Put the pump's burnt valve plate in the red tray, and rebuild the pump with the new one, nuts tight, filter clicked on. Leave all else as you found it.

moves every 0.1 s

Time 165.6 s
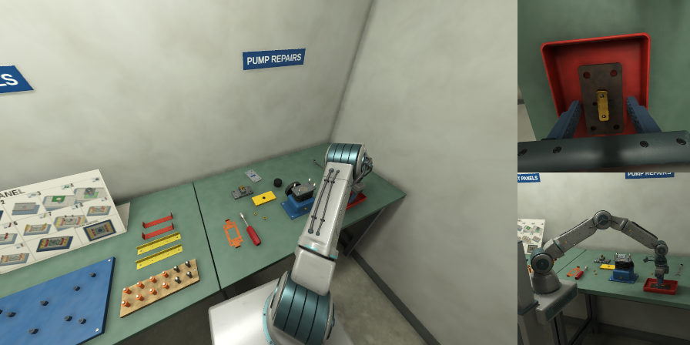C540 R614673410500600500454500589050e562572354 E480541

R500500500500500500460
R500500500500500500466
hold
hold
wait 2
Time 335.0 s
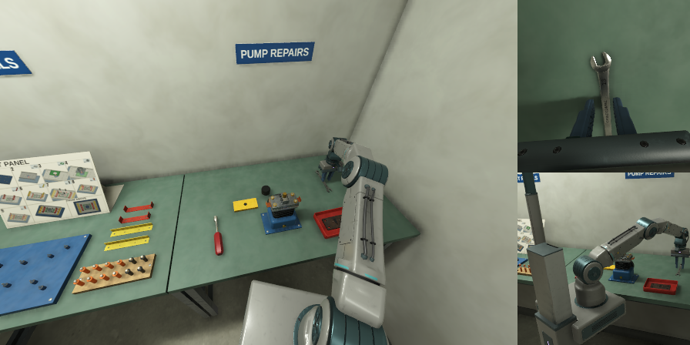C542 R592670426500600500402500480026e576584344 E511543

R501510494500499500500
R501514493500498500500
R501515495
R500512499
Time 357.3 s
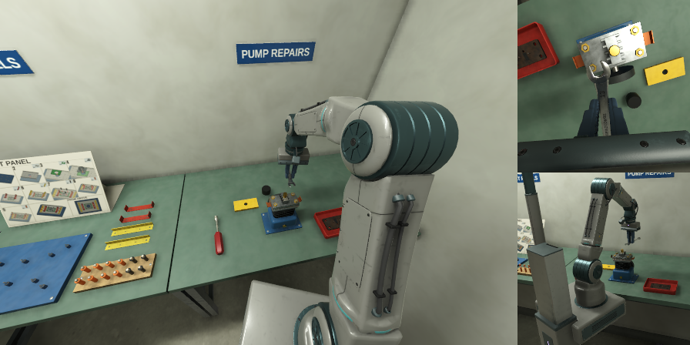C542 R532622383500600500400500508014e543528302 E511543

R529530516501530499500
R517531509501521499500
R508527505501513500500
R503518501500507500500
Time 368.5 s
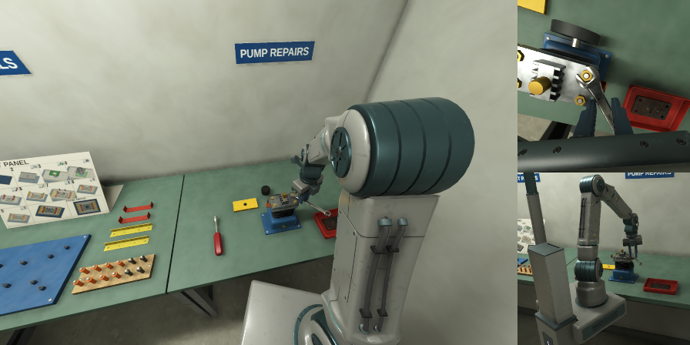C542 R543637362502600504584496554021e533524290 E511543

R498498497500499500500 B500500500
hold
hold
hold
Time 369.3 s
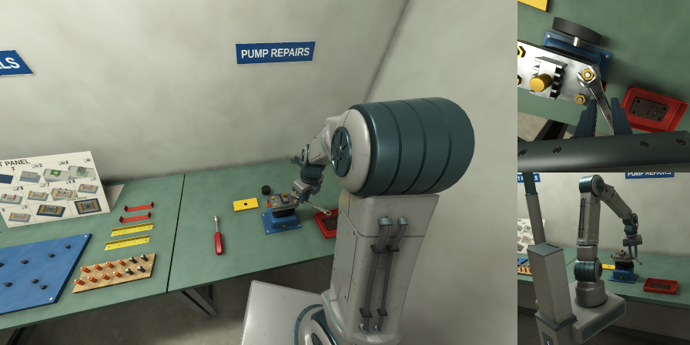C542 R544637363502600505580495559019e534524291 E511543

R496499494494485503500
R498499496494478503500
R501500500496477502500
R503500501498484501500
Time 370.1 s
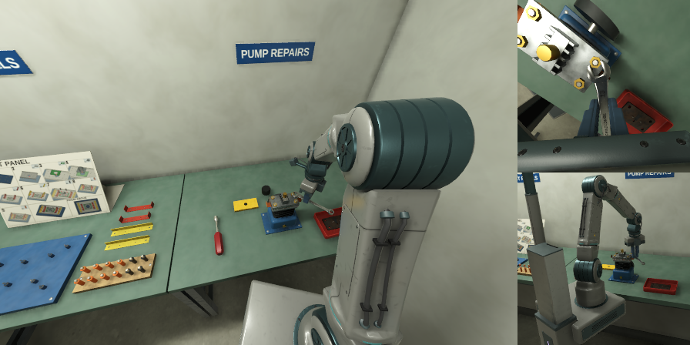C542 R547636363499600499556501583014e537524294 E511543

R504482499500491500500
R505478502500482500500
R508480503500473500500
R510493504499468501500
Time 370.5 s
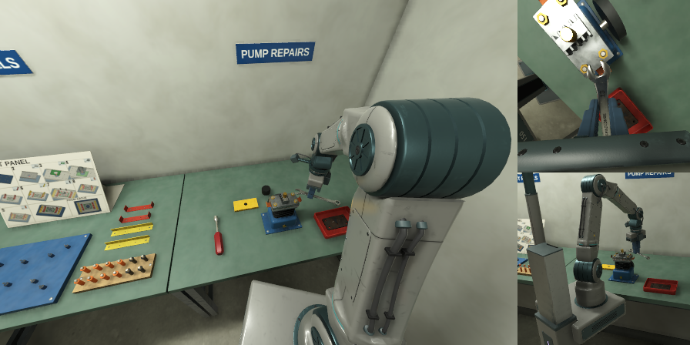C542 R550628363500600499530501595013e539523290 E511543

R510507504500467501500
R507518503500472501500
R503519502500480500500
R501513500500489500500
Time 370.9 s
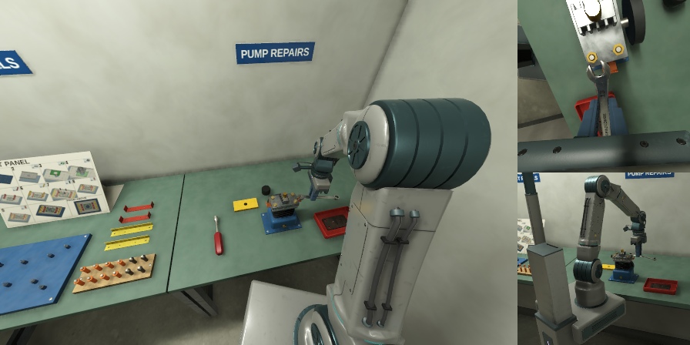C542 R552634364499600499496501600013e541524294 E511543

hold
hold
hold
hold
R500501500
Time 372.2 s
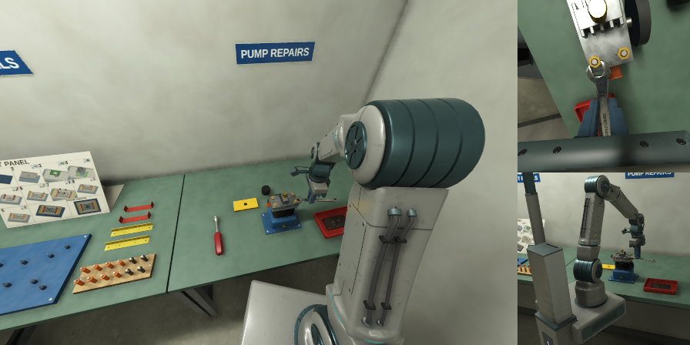C542 R551637363501600500498500600014e540525295 E511543

R498499496500503500500
R496499496500504500500
R494499496499505500500
R494499497
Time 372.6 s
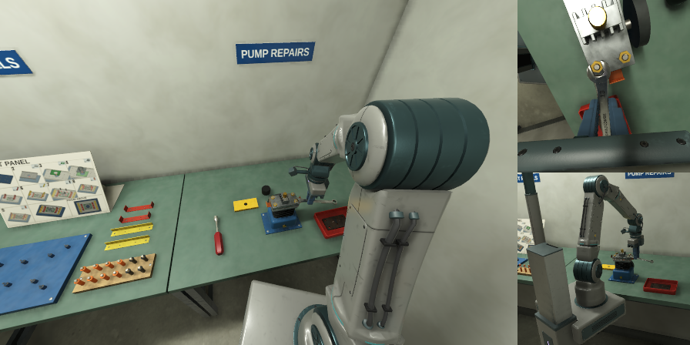C542 R549637362500600499504500600014e540524294 E511543

R495500498
hold
hold
R498500493500515500500
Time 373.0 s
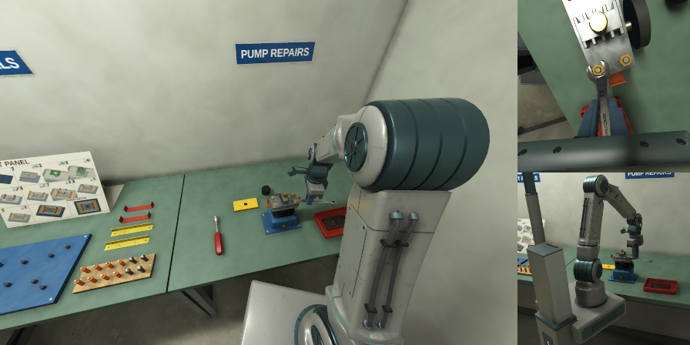C542 R548637361500600499505501600014e539524293 E511543

R497500487501529500500
R494499484501537500500
R493499485500538500500
R491499486500536500500
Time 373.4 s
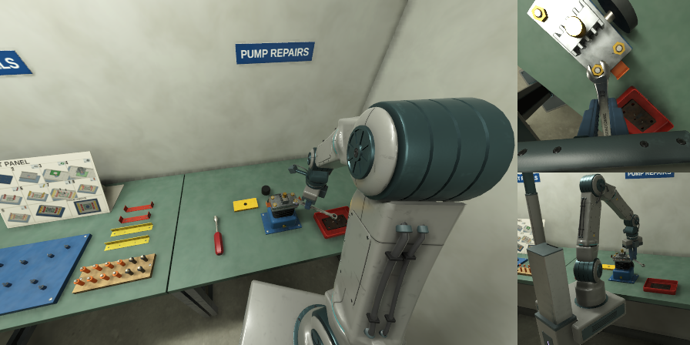C542 R547637355501600500552500585014e538523289 E511543

R490499488500534501500
R490499490500532501500
R489499491500529501500
R490499493500526501500
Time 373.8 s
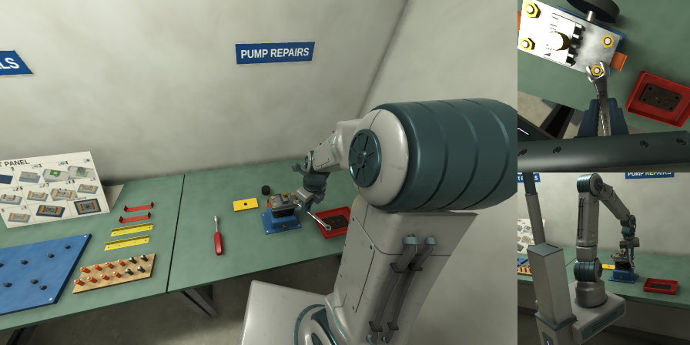C542 R543637352501600500581499558014e537522285 E511543

R490499494500523501500
R493499497500515501500
hold
R497499499500504501500
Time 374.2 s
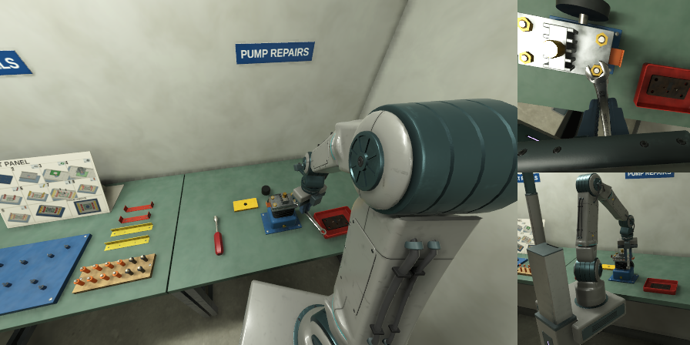C542 R542637351501600499589500546014e536521284 E511543

hold
hold
hold
R500499501500496501500
R502499502500490501500
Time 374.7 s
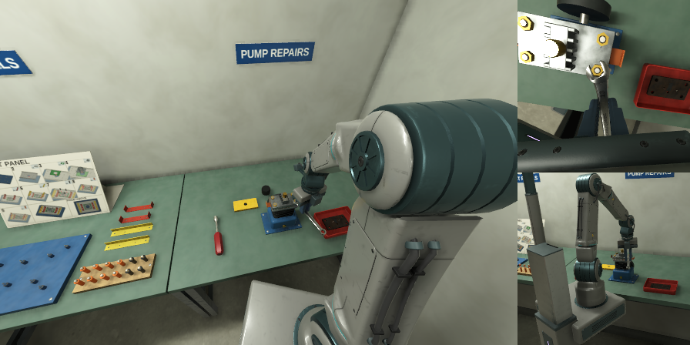C542 R542637351500600499587500549014e536521284 E511543

R504499501500491500500
R505499498
R507498494
R509495493500498500500
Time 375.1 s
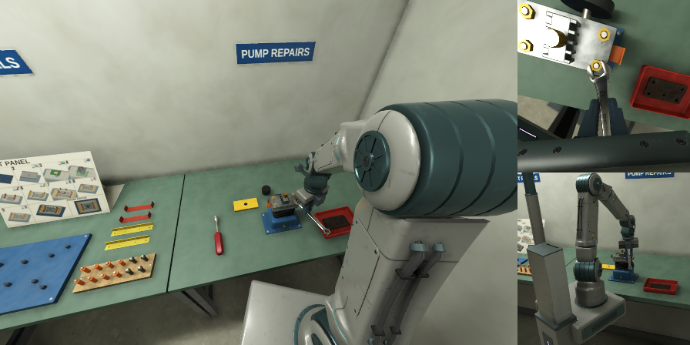C542 R545636350501600500584500554014e537521284 E511543

R508490500500491501500
R506485509500480500500
R508488519500466500500
R510494524500455500500
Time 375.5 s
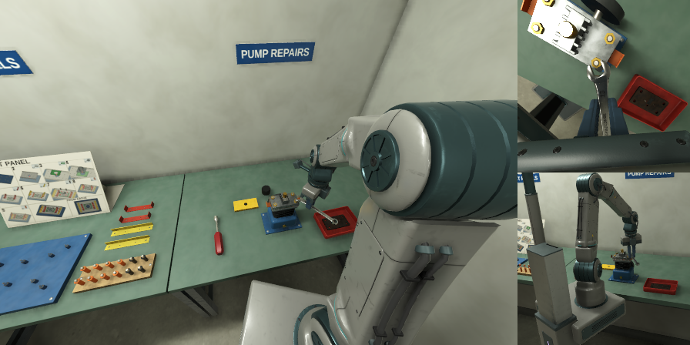C542 R548632354500600500561500579013e539521283 E511543

R511500527499449501500
R511502527499448500500
R509507522500455500500
R507510517500466500500
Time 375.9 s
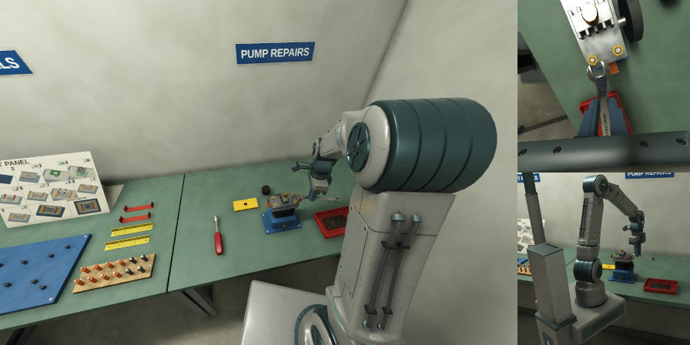C542 R551633364500600500500500600013e540524292 E511543

R504508509500481501500
R502503504
hold
hold
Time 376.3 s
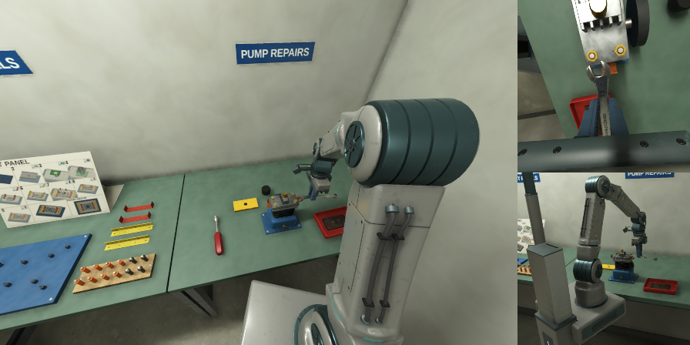C542 R552635366500600500489500599013e540525296 E511543

R500500499500500499500
hold
hold
hold
R500501500
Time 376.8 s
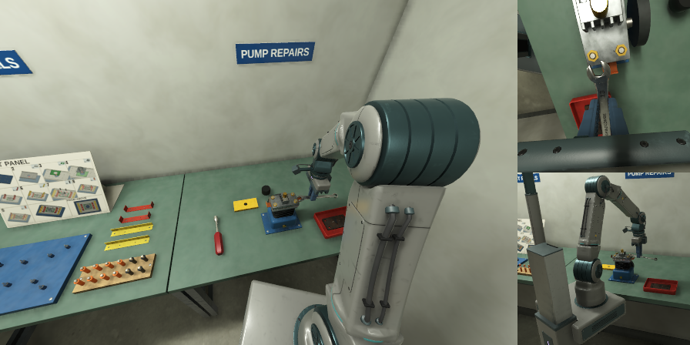C542 R552635365501600500489500599013e540525296 E511543

R499503499500501501500
R499505498500502501500
R498504498500502500500
R496502499
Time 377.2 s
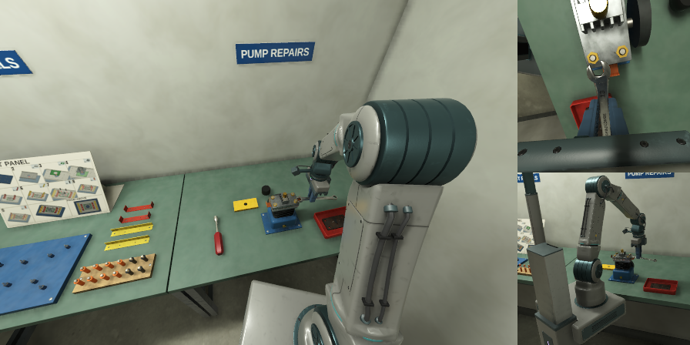C542 R551637365500600500491500600013e540525296 E511543

R495500498
hold
R497500497500501501500
R498500497500502500500
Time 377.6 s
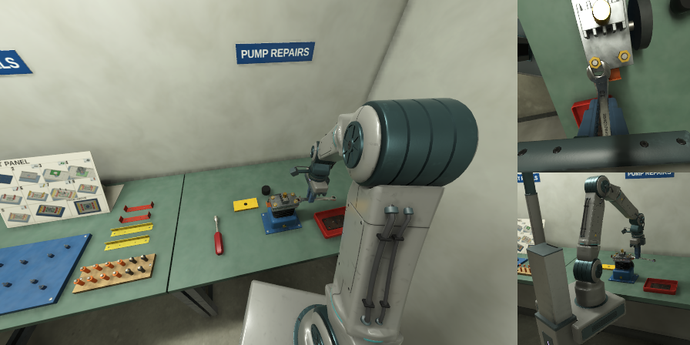C542 R550637364500600500492500600013e540525296 E511543

R499499496500503500500
R497499496500505500500
R495499496500505500500
R495500497
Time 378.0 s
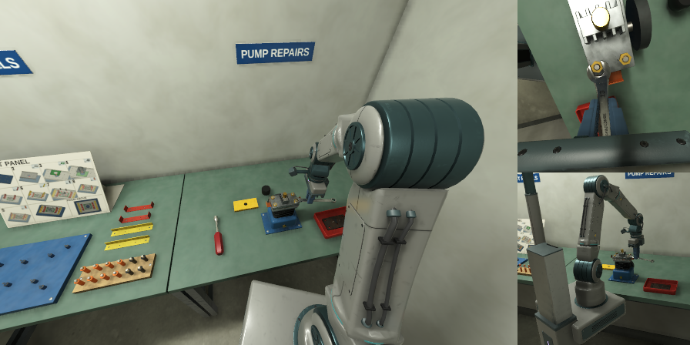C542 R549637363500600500498500600013e539524294 E511543

R496500499
hold
R499499500
hold
hold
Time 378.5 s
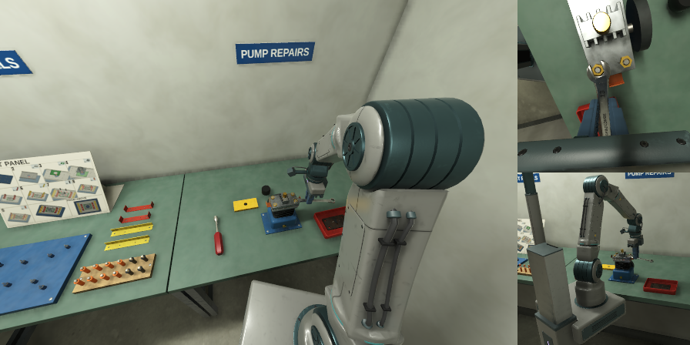C542 R548637363500600500498500600013e539524294 E511543

R499499494500514500500
R498499487500528500500
R496499484501536500500
R494499482500539500500
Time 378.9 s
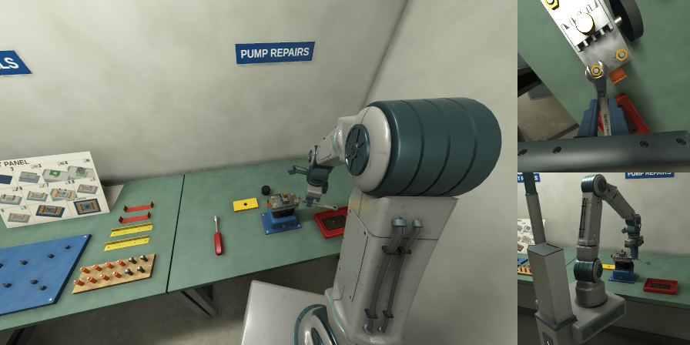C542 R548637358500600501531499595014e538523291 E511543

R492499483499540500500
R490499483499540501500
R488499485499538501500
R487499485499536501500
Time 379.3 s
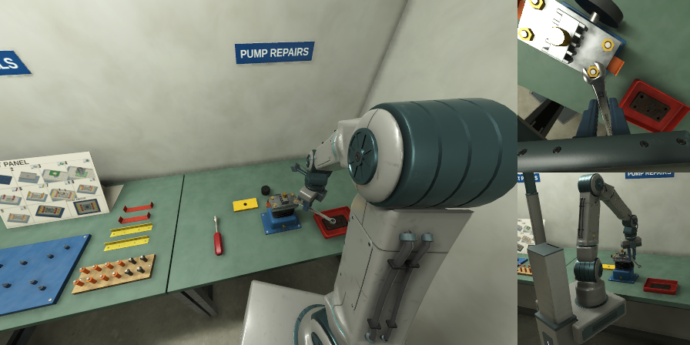C542 R545637354501600502572498570016e537522286 E511543

R486499487498533501500
R485499488498531501500
R484499490499527502500
R484499491499523502500
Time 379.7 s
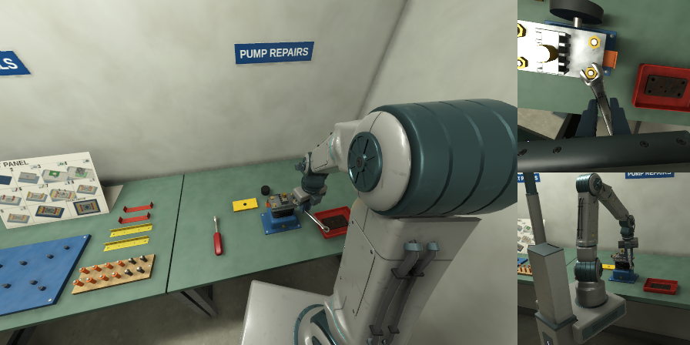C542 R542637351502600502591498540017e535521284 E511543

R486499493498516502500
hold
hold
hold
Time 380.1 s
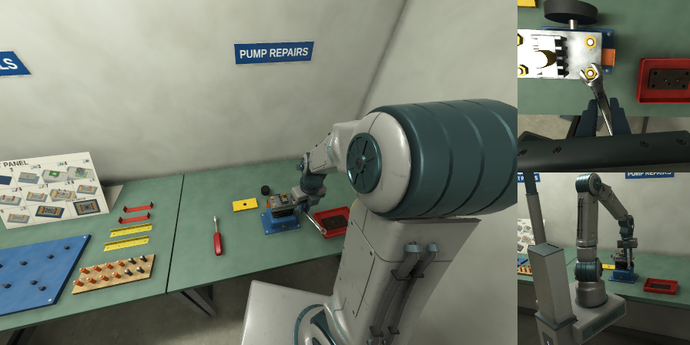C542 R541637351502600501594498533017e535521283 E511543

R494499497499494502500
R497499499499485502500
R500499501499481502500
R503499503499484502500
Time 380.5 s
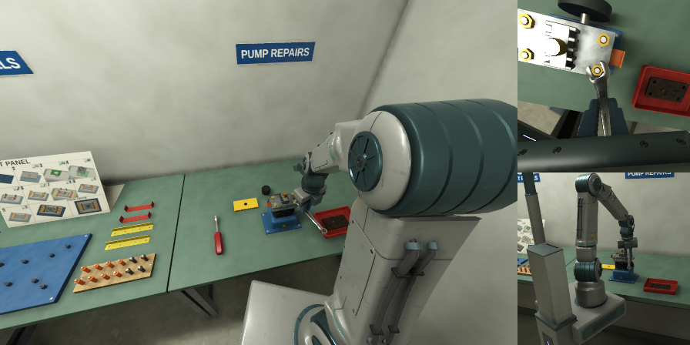C542 R543637351501600500585499552014e536521284 E511543

R504499501499490502500
R505499498
R507498495
R509495494500499500500
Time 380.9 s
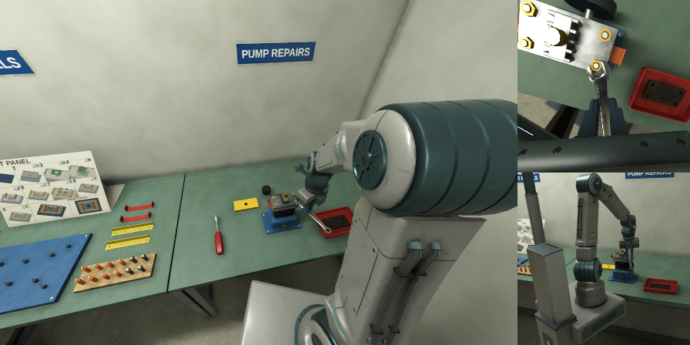C542 R545636350500600500582500557014e537521284 E511543

R508490501500491500500
R507485509500481500500
R507488518500466500500
R509494524500454500500
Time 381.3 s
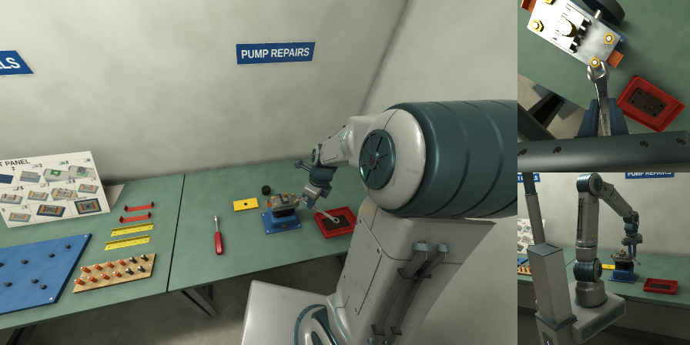C542 R548632355500600500558500581014e539521284 E511543

R509500527500448500500
R509502527500448500500
R508507522500455500500
R506510517500466500500
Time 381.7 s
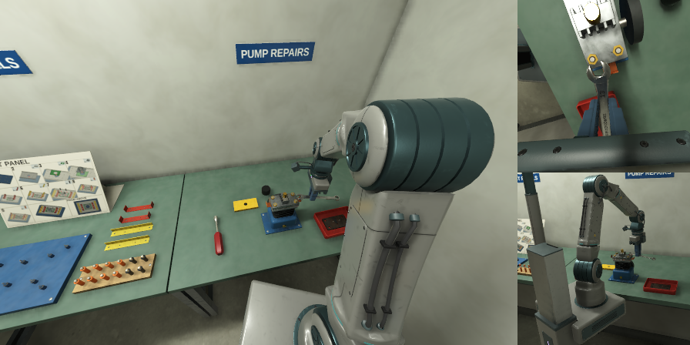C542 R551633365500600500496500600014e539524293 E511543

R503509510500481500500
hold
R500500500500499500500
hold
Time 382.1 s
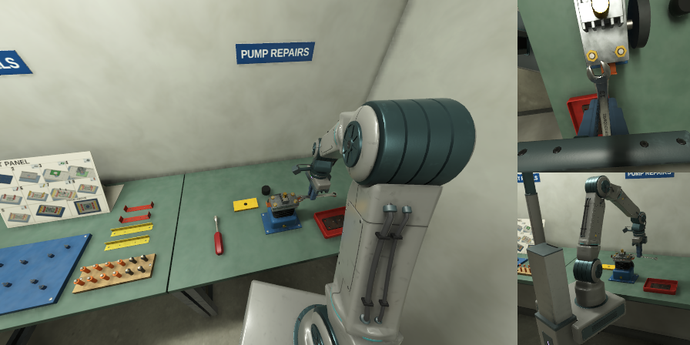C542 R552635366500600500485500599014e540525296 E511543

hold
R500501499
R499503499
R498505499
R497504499
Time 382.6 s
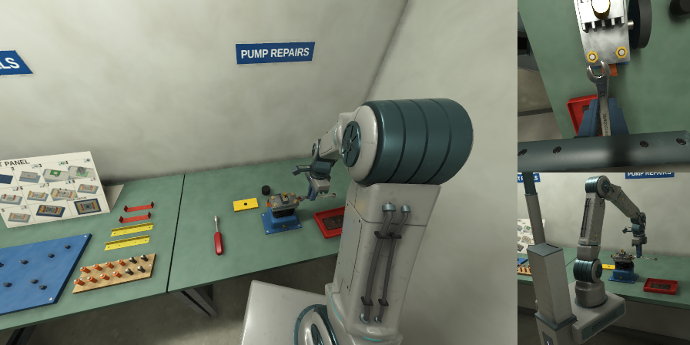C542 R552636366500600500485500599014e540525297 E511543

R496501498
R496500498
R497499497
R497500497500501501500
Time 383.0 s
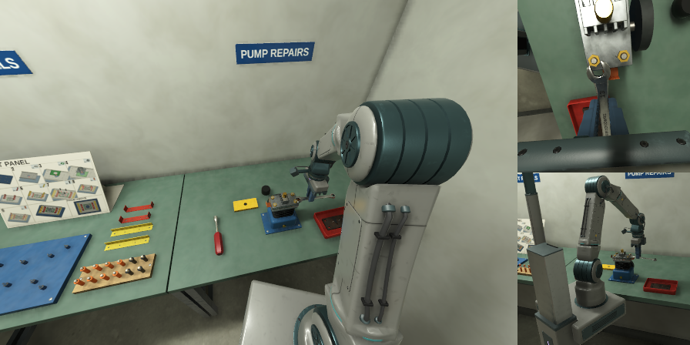C542 R550637365500600500485500599014e539525296 E511543

R499499497500502500500
R500500496500504500500
R498500496500505500500
R495500496499504500500
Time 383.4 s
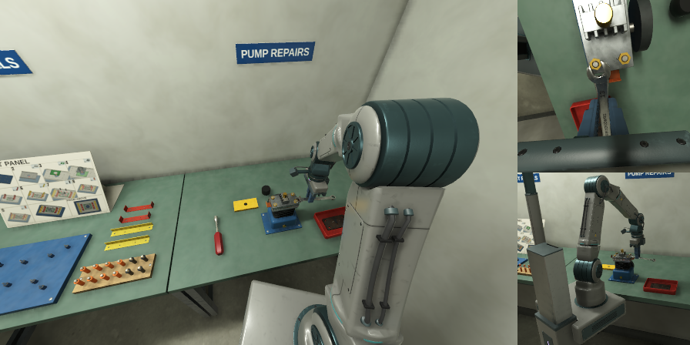C542 R550637364500600500490499600014e539525295 E511543

R494499497499502500500
R495499498
hold
hold
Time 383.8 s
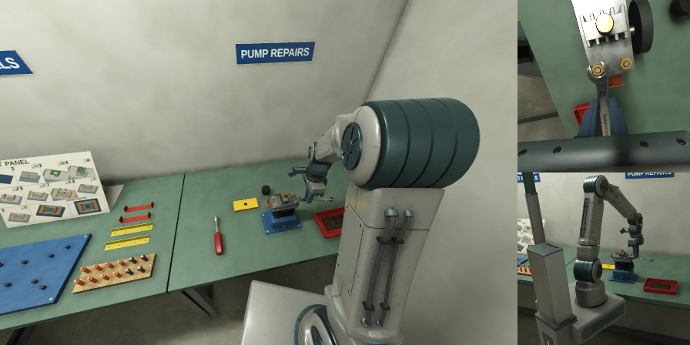C542 R548637363500600500492500600014e539525294 E511543

R499500499500501500500
R499500497500505500500
R500500495500511500500
R499500494500514500500
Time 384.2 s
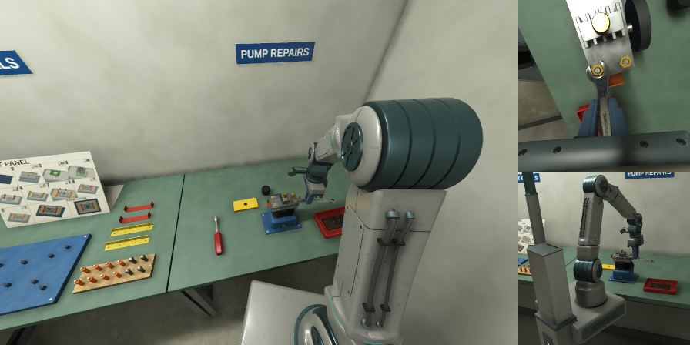C542 R548637362500600500500500600014e538524294 E511543

R499499493500515500500
R499499491500517500500
R499499488499518500500
R499499486498519500500
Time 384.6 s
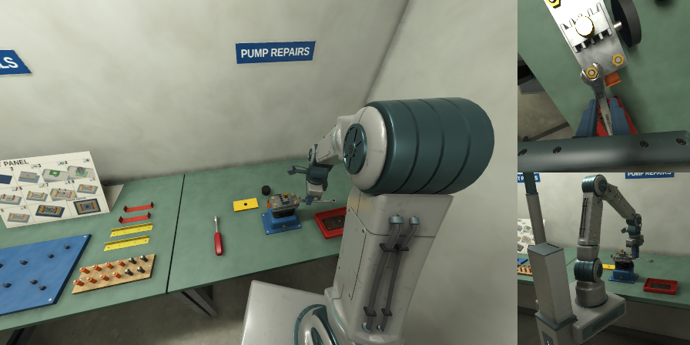C542 R548637361500600503517497598017e538523291 E511543

R498499484497519500500
R498499483497519501500
R497499483497519501500
R496499482497519501500
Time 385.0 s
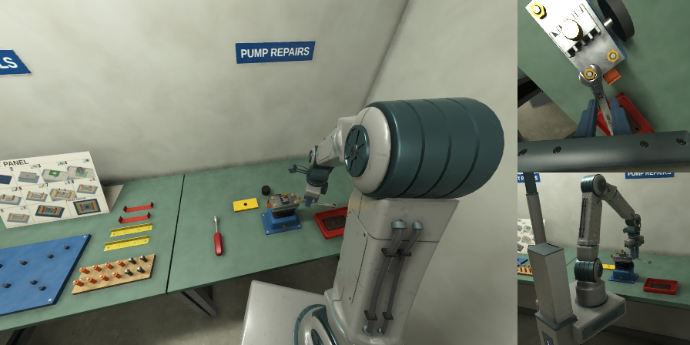C542 R547637359500600503536497593018e538523289 E511543

R496499482496519500500
R495499481496519501500
R494499481496519501500
R493499481496520501500
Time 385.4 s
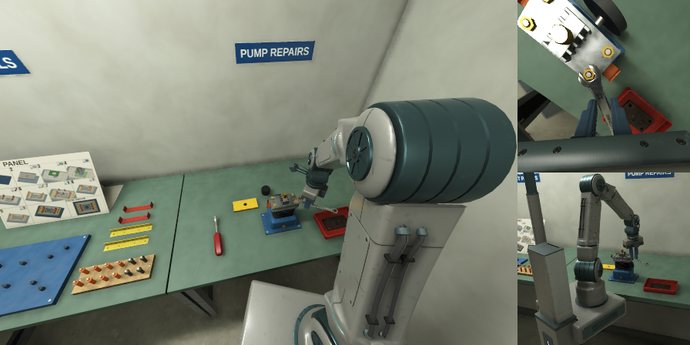C542 R547637357501600504554497584019e537522287 E511543

R492498481496519501500
R491498482496519501500
R490498482496519501500
R489499482496519502500
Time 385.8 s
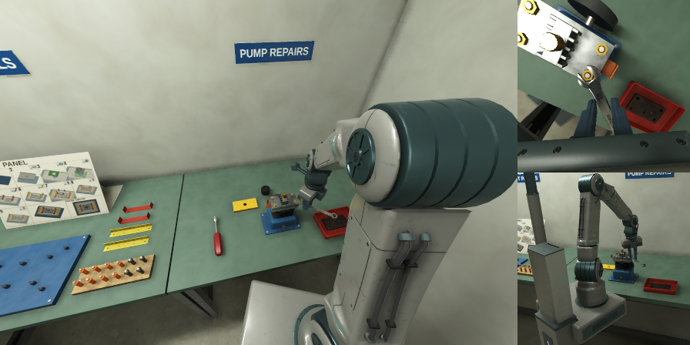C542 R546637355502600504570496572020e536522285 E511543

R488499482496519502500
R487498482496519502500
R486498482496519502500
R485498482496520503500
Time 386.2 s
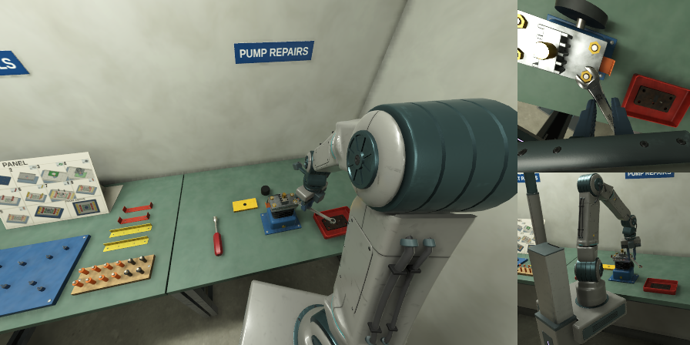C542 R544637354502600504582496556021e535522284 E511543

R484498482496520503500
R483498483496519503500
R498498498500498500500 B500500500
hold
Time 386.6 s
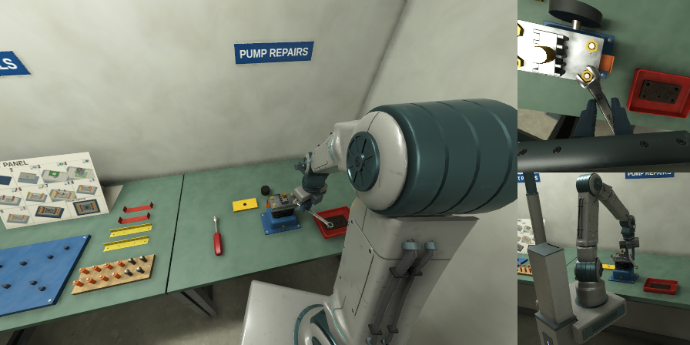C542 R544637354503600505585495552019e536521284 E511543

R499498500500496500500
hold
R498498499
R499498499
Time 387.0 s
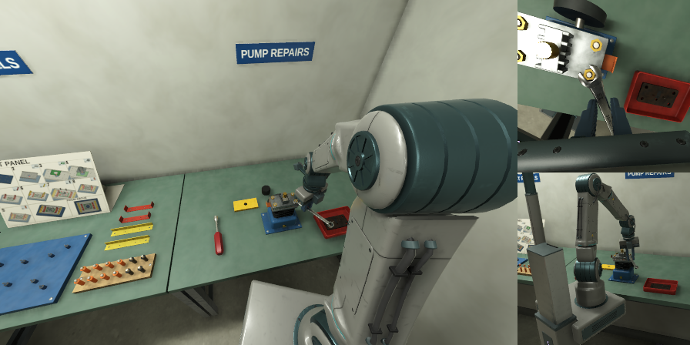C542 R545637354503600504584495554019e536521284 E511543

R499498499499502501500
R498498498497495503500
R498498497495486504500
R500498500496481503500
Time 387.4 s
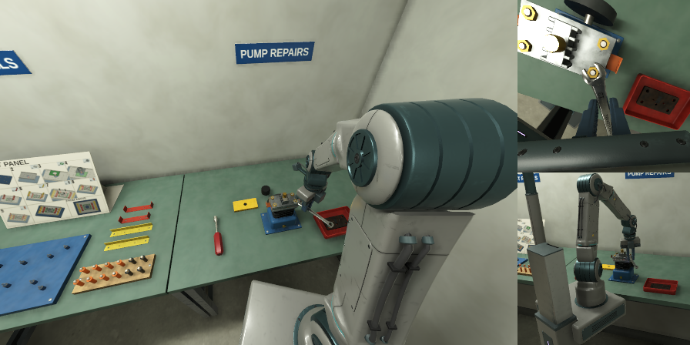C542 R544637353500600500575500566015e536522285 E511543

R503498503498481501500
R505498503500488501500
R507499500
R509498497
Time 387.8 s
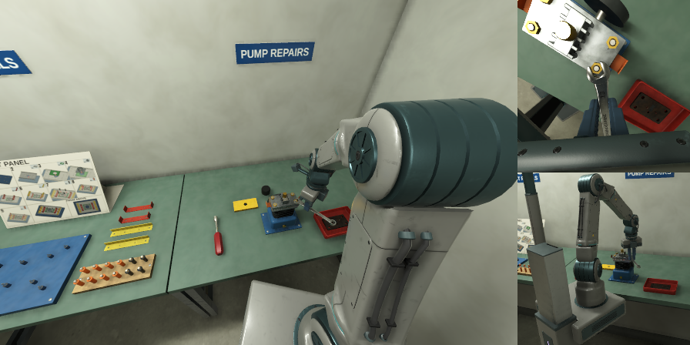C542 R547636354499600500564501577014e537522287 E511543

R509495496
R505485498
R498473500
R482464503
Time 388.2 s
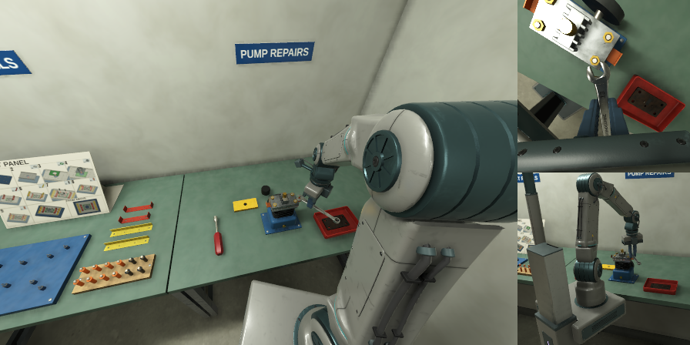C542 R547629353499600500565501576014e539521282 E511543

R466463505
R452471507
R447482508500499500500
R453492507500494500500
